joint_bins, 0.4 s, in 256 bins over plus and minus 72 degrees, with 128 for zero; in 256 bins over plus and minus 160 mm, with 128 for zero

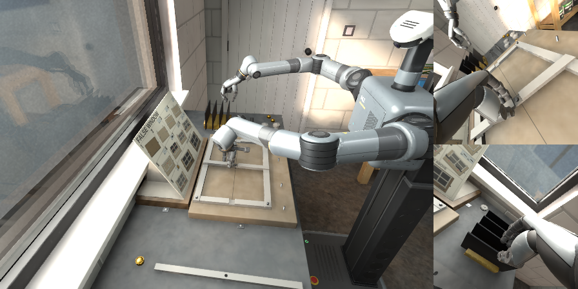R joints 48 82 -48 92 75 -53 26, 662 -436 129, 1 1 -100, 100 -1 1, 19, tips 17 29 124, 25 64 125, 6 64 124, -13 40 67. L joints 84 40 -87 75 127 -50 -59, 616 -1 27, 3 -1 -100, 8 100 -1, 14, tips 16 -27 124, 24 -57 125, 6 -57 124, -13 -56 121. Torso joints 667. Base. Camera 556 860 718, 11 -81 -57, -99 -13 -1

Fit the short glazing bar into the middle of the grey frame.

128 128 128 128 128 128 128 48 128 128 128 128 128 128 128 128 128 128 128 128 128 129 127 130 127 130 131 0 128 128 128 128 128 128 128 128 128 128 128 128 128 128 128 128
